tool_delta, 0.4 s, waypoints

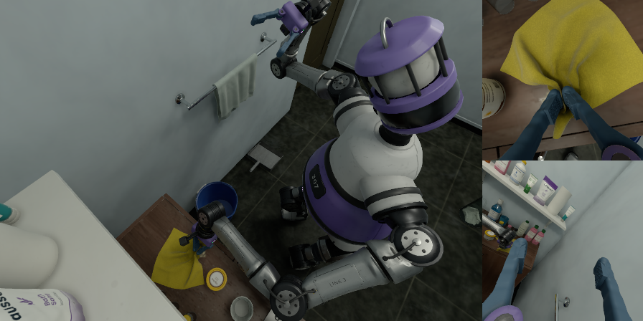R 78 383 631, -73 7 -68, -64 -42 64, 100. L -156 906 144, -31 88 -37, -77 0 64, 2. Camera 1722, 0 86 50, 100 0 0

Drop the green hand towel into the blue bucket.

R485510497503490506500 L492517494493494502503
